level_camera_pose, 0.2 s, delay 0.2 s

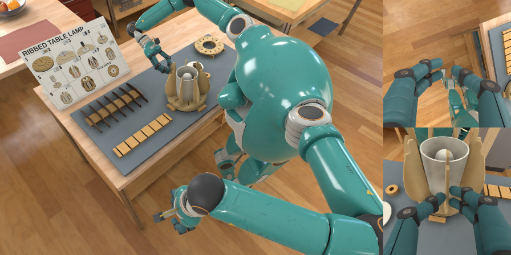R -91 801 922, 67 52 -53, -57 -9 -82, 4, tips 0 -11 146, 12 11 147, -12 10 147. L -22 659 200, -25 96 14, -34 -22 91, 13, tips 0 16 146, 12 -15 147, -12 -14 147. Base. Camera 953, 2 81 59, 100 -2 0
R477700481567552447443491418004t500500500i500500500m500500500 L494665300475596514466478591013t500500500i500500500m500500500 B500500500

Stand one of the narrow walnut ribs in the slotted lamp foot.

R462702483555565447465460415013t500495500i500503500m500505500
